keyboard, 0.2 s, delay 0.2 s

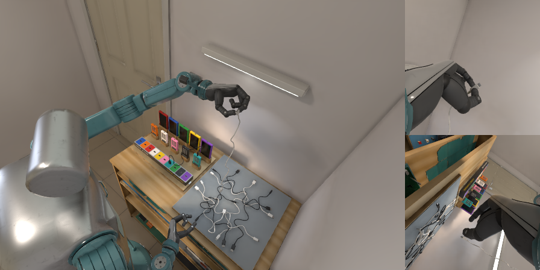R 35 916 376, 82 21 53, -55 0 84, 11, tips 15 28 124, 16 65 126, 6 44 74. L 141 383 469, 35 27 -90, -87 45 -21, 1, tips 19 -34 107, 19 -55 109, 6 -46 62. Base. Camera 1843, 6 71 70, 100 -9 0

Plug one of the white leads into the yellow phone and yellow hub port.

R> a8 r1 w8 i1 l1 x10 thumb 0 2 0 index 1 -3 0 L> a17 f11 x1
